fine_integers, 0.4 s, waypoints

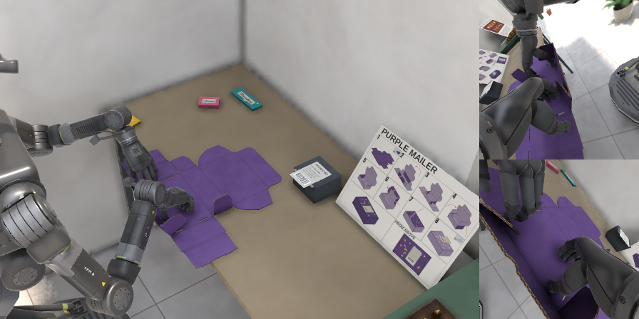R 446 -60 797, 1 0 -100, 91 42 1, 58, tips 15 10 124, 21 83 126, 4 83 125, -12 84 122, -28 85 109. L 405 110 823, 0 0 -100, -11 99 0, 56, tips 15 -11 124, 21 -82 125, 3 -83 125, -12 -83 122, -27 -86 109. Base. Camera -50 -1238 2166, 40 63 -67, 84 -54 0
44602,-5963,79717,16850,26424,163,5764,1493,997,12418,2128,8251,12558,388,8271,12522,-1245,8382,12159,-2752,8530,10900,40518,10976,82265,-1802,31335,25,5636,1490,-1107,12447,2064,-8169,12522,343,-8316,12496,-1245,-8316,12165,-2710,-8562,10905,0,0,0

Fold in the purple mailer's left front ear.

44475,-6002,79070,16866,26483,-1,5490,1593,1397,12518,2109,8318,12579,411,8279,12535,-1246,8371,12157,-2756,8532,10898,38923,9500,81622,-2762,31312,-93,5738,1479,-1115,12449,2164,-8369,12522,443,-8316,12496,-1245,-8362,12161,-2710,-8566,10903,-4,-2,2
